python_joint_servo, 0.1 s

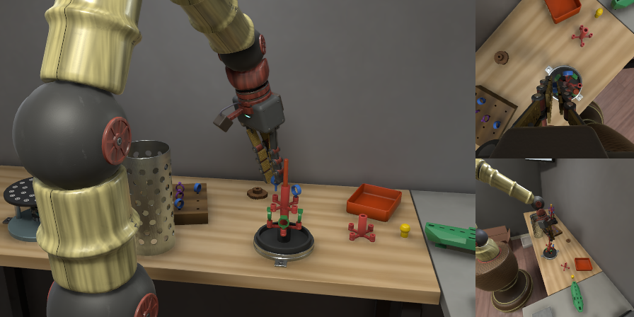R joints 30 -4 22 106 -14 41 42, 468 -308 156, 14 -27 -95, -89 -46 0, 8. Torso joints 124. Base. Camera -527 -82 606, 91 -14 -38, -15 -99 0
arm.servo_j([0.530, -0.071, 0.382, 1.855, -0.250, 0.719, 0.733])
arm.gripper.move(0.008)
torso.move(0.124)
base.move(0.000, 0.000, 0.000)

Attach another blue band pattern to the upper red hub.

arm.servo_j([0.526, -0.065, 0.369, 1.865, -0.252, 0.717, 0.739])
arm.gripper.move(0.000)
